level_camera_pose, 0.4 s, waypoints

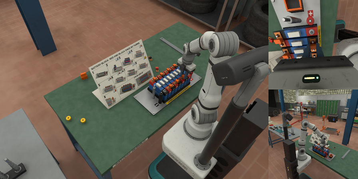R 317 995 960, 0 100 -1, 64 0 -77, 19. Base. Camera 1117, -1 76 65, 100 1 0
R579749490500600499564500423019 B500500500

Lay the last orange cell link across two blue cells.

R579749490499600499563500423034
